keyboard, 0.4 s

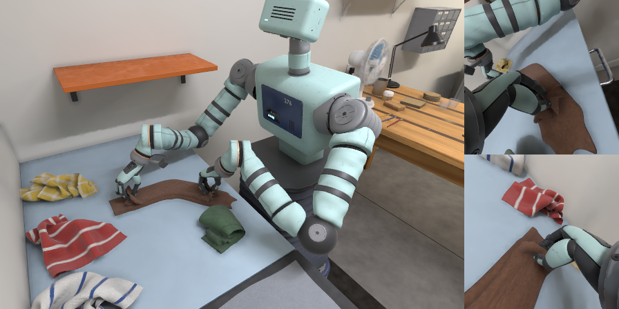R -297 589 672, 1 100 0, -82 1 -57, 1, tips 13 35 102, 17 48 104, 4 49 104. L -51 588 705, 0 100 0, 92 0 -38, 2, tips 14 -33 103, 18 -48 105, 4 -47 104. Base. Camera 1414, 2 53 85, 100 -3 0

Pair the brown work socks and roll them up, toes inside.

R> f9 s4 i1 l1 x1 L> d2 f9 s2 i1 j1 x1 thumb -1 1 0
